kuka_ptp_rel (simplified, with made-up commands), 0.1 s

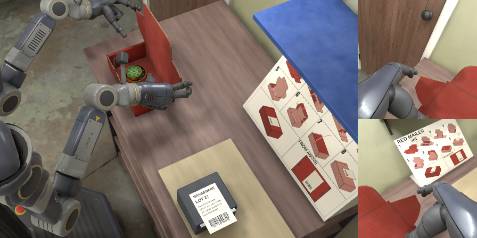R joints -41 11 0 102 -39 -63 109, 518 34 909, 59 57 -57, 70 -72 0, 96, tips 15 -12 123, 24 106 124, 6 106 125, -10 40 66, -21 39 59. L joints 75 4 -46 110 34 -58 35, 514 304 909, 59 -57 -58, -70 -72 0, 96, tips 15 12 123, 23 -106 124, 6 -106 125, -10 -40 66, -22 -39 59. Torso joints 558. Base. Camera 210 -648 1878, 24 48 -84, 90 -45 0

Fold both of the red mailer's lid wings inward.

R: PTP_REL {A1 -0.53, A2 0.88, A3 -0.35, A4 -0.93, A5 -0.61, A6 -0.50, A7 0.75}
L: PTP_REL {A1 -0.70, A2 -0.97, A3 -0.37, A4 0.73, A5 -1.49, A6 0.32, A7 0.79}
